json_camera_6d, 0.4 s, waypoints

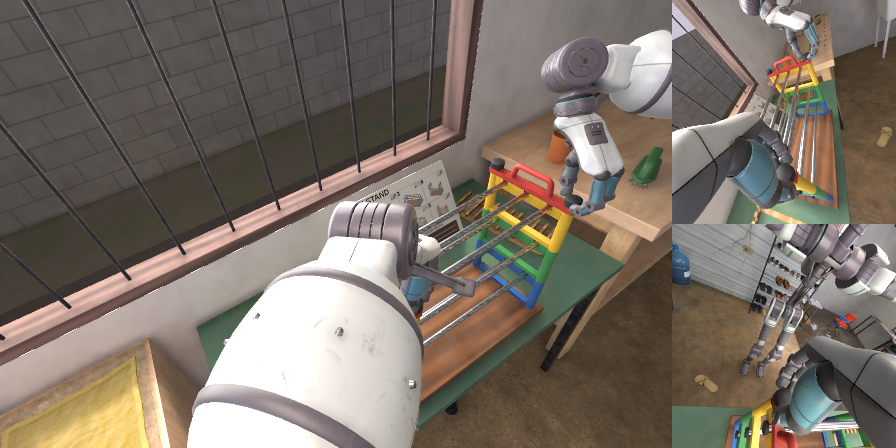R 489 -54 710, 12 67 73, 14 72 -68, 28, tips 21 32 153, 34 80 154, 9 81 154. L 130 127 582, 9 79 61, -43 58 -69, 25, tips 21 -33 154, 34 -79 155, 9 -79 155. Base. Camera 918, -13 -73 -67
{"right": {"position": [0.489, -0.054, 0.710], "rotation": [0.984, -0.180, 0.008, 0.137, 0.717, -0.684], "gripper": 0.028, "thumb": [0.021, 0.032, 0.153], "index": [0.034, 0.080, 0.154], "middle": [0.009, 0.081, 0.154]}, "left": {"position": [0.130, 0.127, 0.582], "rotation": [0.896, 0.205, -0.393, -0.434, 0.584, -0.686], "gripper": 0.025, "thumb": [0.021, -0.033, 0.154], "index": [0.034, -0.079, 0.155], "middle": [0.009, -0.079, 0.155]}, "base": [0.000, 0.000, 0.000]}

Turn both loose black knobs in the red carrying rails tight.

{"right": {"position": [0.489, -0.054, 0.710], "rotation": [0.990, -0.058, -0.130, -0.045, 0.741, -0.670], "gripper": 0.025, "thumb": [0.022, 0.034, 0.153], "index": [0.033, 0.076, 0.155], "middle": [0.009, 0.078, 0.154]}, "left": {"position": [0.131, 0.128, 0.582], "rotation": [0.810, 0.315, -0.495, -0.582, 0.540, -0.608], "gripper": 0.009, "thumb": [0.022, -0.047, 0.151], "index": [0.033, -0.074, 0.153], "middle": [0.009, -0.075, 0.153]}, "base": [0.001, -0.001, 0.000]}
